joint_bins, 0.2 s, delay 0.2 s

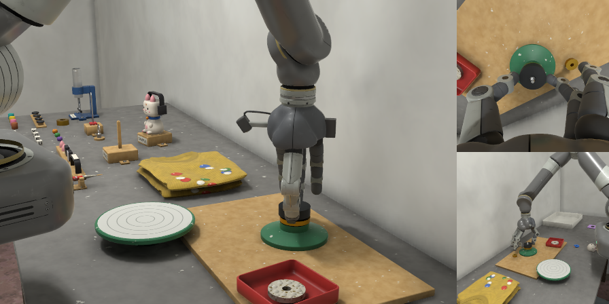R joints 38 38 38 111 -47 49 -33, 564 -63 79, 0 1 -100, 77 64 0, 53, tips 0 -39 176, 30 95 176, 0 37 178, -30 94 176. Torso joints 754. Camera -114 -771 453, 58 77 -28, 80 -60 -1

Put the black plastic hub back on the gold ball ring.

130 123 131 127 131 134 122 110 128 127 128 128 141 121 128 130 128 128 139 122 128
